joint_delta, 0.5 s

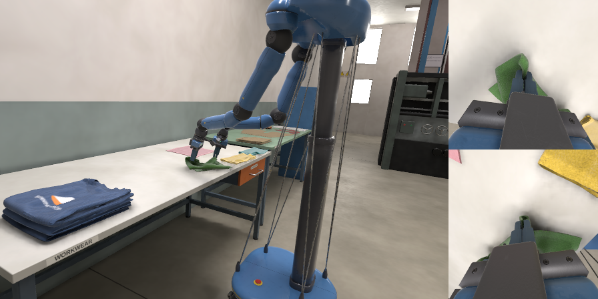R joints -16 9 74 -5 -68 81, 532 -100 857, 28 0 -96, -86 -45 -25, 5. L joints -19 23 54 -6 -62 36, 596 62 858, 28 0 -96, 24 -97 7, 7. Torso joints 835. Base. Camera -317 1426 1266, 45 -87 -20, -88 -47 7

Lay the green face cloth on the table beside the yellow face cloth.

R517532427502553487495 L497560366484587519501 B500500500
